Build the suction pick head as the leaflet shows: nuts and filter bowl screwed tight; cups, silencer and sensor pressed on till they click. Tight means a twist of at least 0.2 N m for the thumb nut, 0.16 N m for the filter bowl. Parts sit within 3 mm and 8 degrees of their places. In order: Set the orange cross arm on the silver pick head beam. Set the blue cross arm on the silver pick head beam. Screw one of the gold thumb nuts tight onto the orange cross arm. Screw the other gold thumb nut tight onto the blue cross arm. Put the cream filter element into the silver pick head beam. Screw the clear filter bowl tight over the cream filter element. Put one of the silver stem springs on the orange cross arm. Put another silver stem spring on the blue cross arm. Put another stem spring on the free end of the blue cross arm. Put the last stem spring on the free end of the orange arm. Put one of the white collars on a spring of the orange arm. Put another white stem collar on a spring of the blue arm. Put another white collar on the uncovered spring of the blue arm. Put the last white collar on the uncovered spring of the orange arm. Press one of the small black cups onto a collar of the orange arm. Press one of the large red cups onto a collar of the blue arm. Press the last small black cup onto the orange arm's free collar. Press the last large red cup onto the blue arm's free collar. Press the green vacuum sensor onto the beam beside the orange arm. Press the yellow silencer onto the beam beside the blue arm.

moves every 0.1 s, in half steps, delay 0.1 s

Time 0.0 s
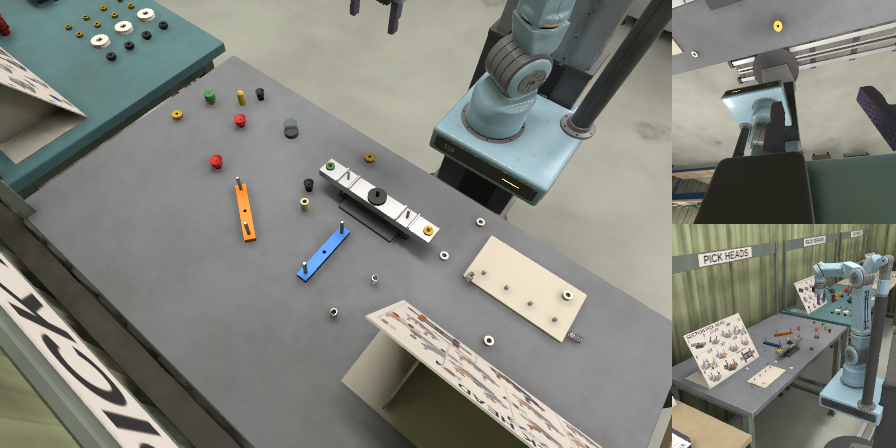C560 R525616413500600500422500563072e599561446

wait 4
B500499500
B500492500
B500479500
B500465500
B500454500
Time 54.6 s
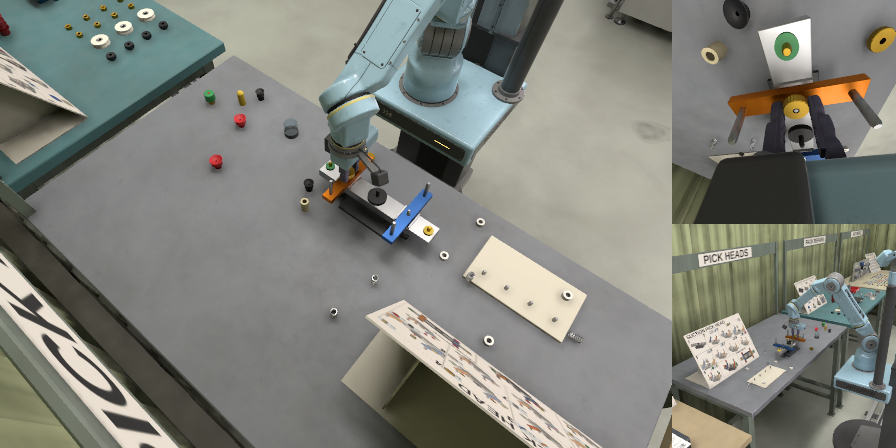C560 R506676378500600500576500565024e554579425

R493498511500608502500
R497498510500606502500
R499498510500608502500
R501498510500604502500
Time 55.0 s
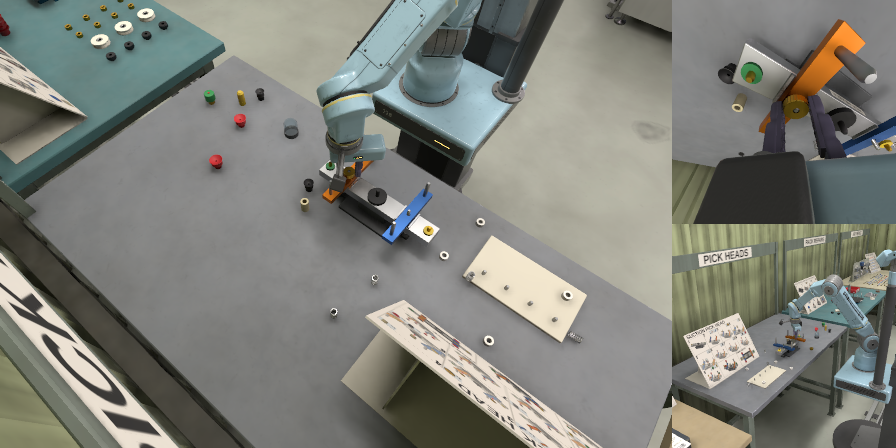C560 R506676380501600500599499490024e561582420

R503498510500602502500
R505498509500598502500
R505498505500578502500
R504498503500558502500
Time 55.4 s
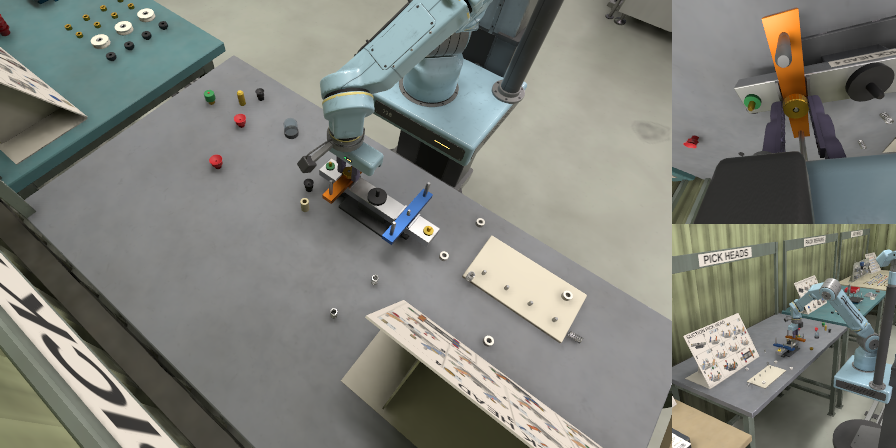C560 R506676382500600500568500426025e569585415

R504500501500532500500
hold
hold
R502500500500510500500
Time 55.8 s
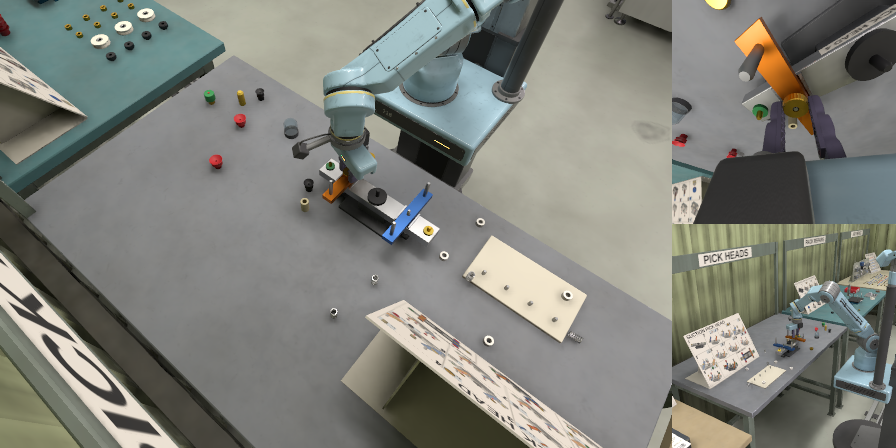C560 R507676383500600500552500415024e571586414

R502500500500516500500
R502500500500512500500
hold
hold
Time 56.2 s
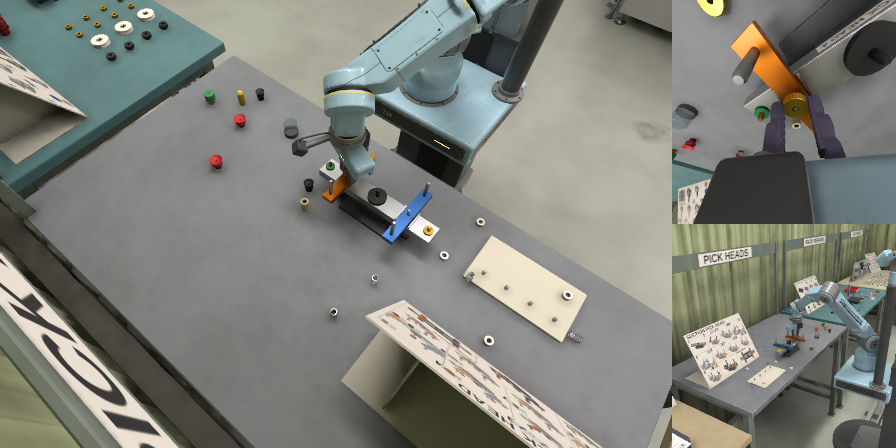C560 R507676383500600500545500411024e572587413

R500500502500500500512
R501500504
hold
hold
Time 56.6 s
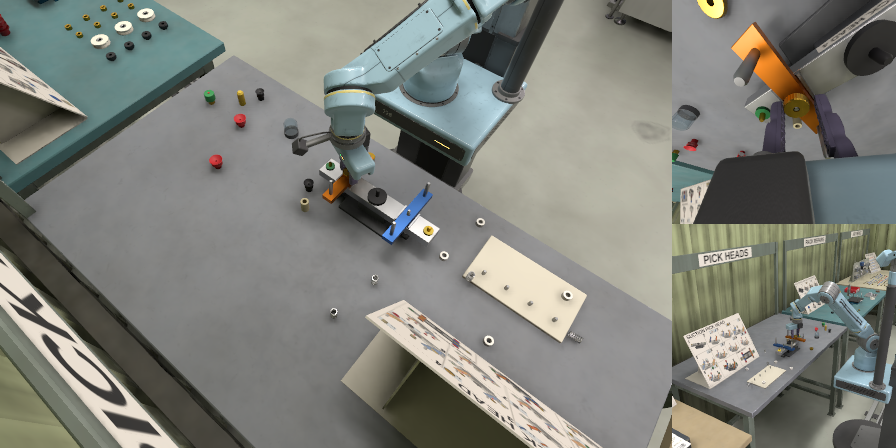C560 R507676383500600500545500410036e572587414

hold
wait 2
R500480502
R503458508500498500500
R514444528500492500500
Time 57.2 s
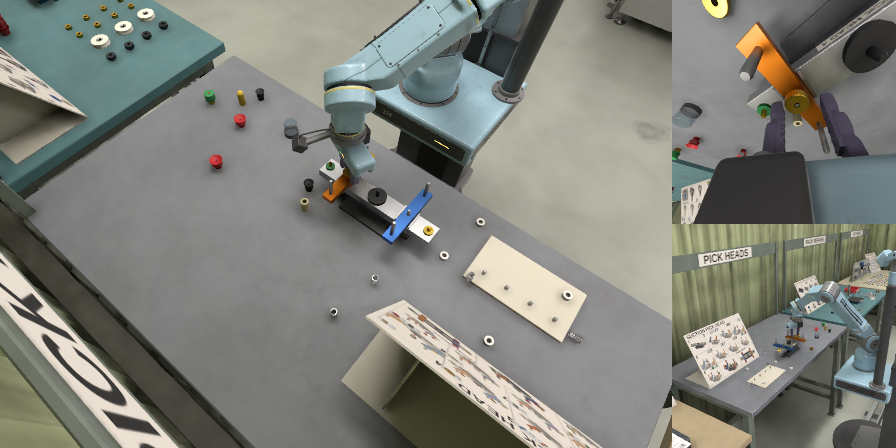C560 R507672384500600500545500411036e572585416

R523442549500486500500
R531444567500480500500
R534456574502478500500
R531488565502482500500
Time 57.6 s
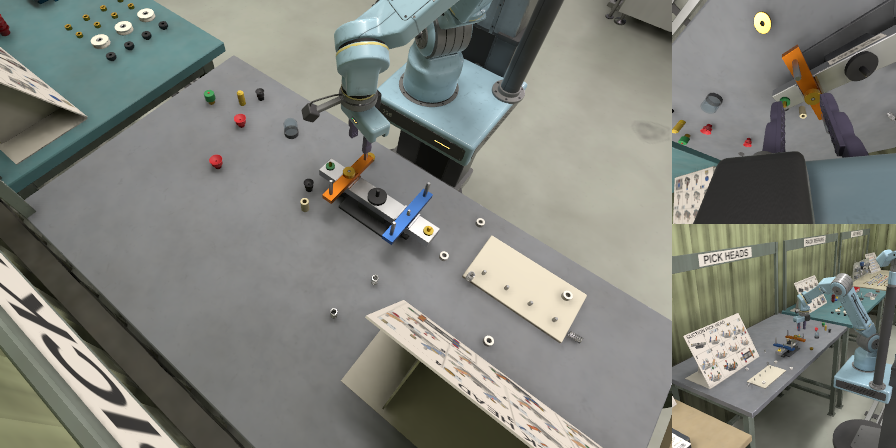C560 R513660397500600500557500418036e576573434

R525522549500486500500
R519558538502488500500
R514584532502490500500
R509596519
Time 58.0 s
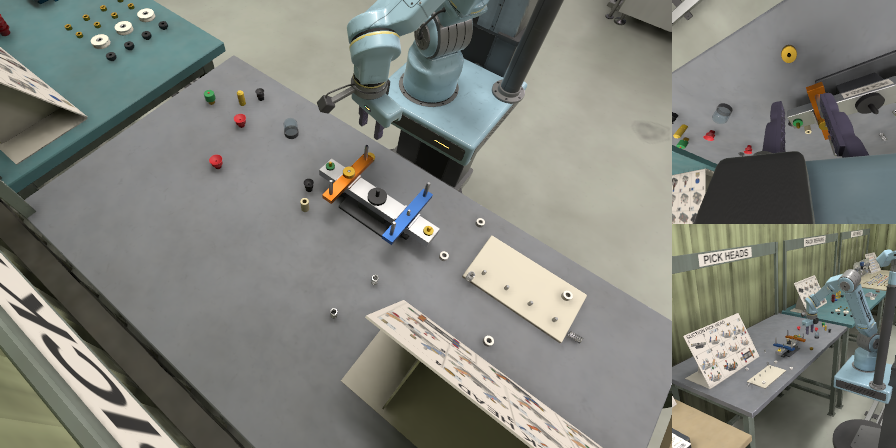C560 R518671406500600500564500423036e575572436

R506594511500498500500
R503576506
R500550502
R500524500
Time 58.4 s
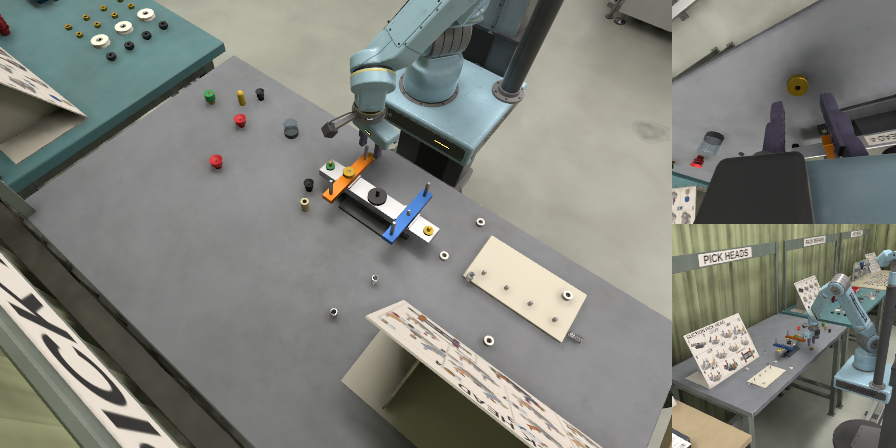C560 R518688408500600500565500424036e571578425

R500508500
hold
hold
R502512500
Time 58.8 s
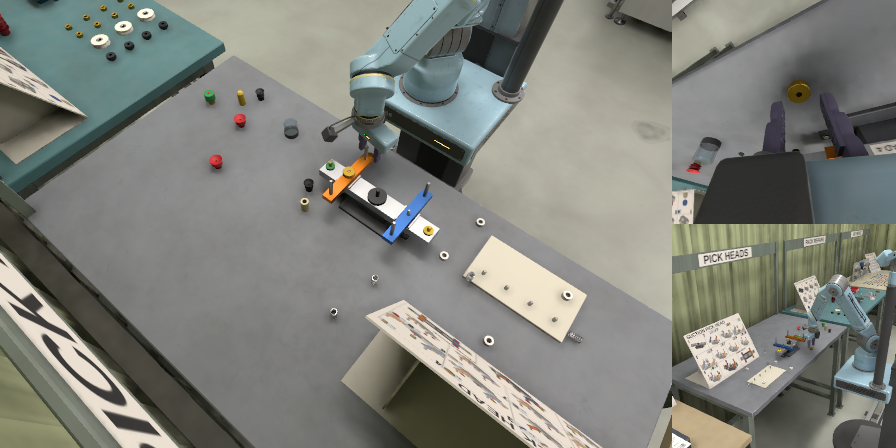C560 R518689408500600500565500424036e571578425

R502524500
R504524499
R504518497
hold
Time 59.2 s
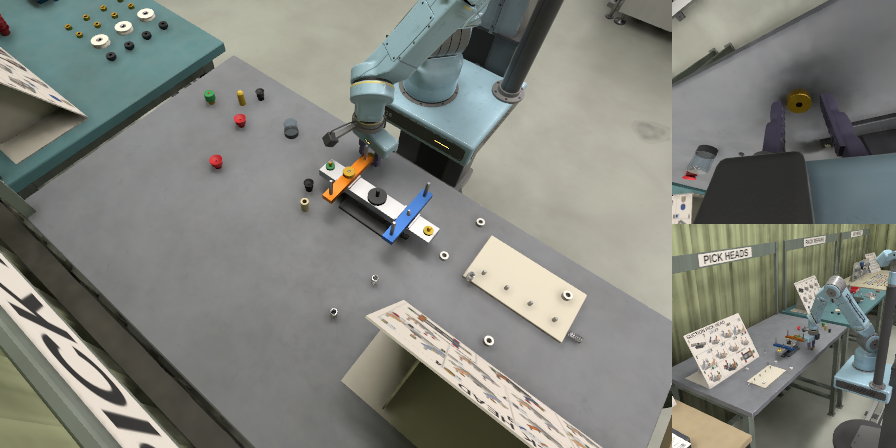C560 R519694408500600500565500424036e569580422

hold
R500500500
R500500500500500500464
hold
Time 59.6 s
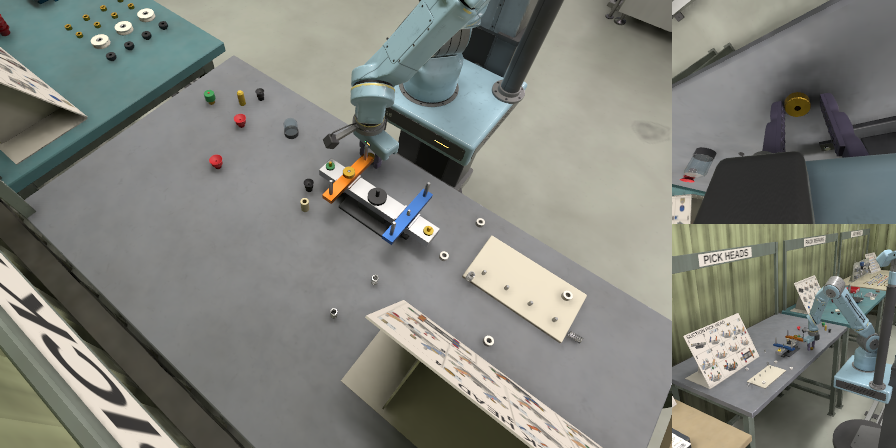C560 R519694407500600500565500424033e569581421

hold
hold
hold
hold
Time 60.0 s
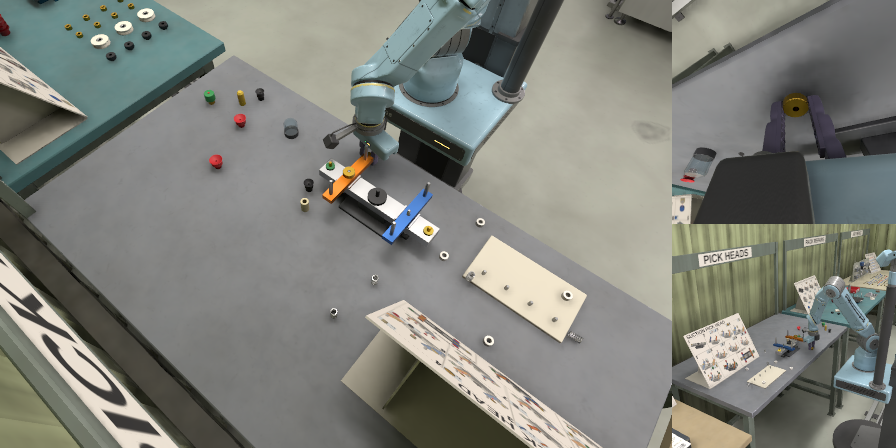C560 R519694407500600500565500424024e569581421

hold
hold
R499478496500492500500
R501452492500480500500
R502430486500454500500
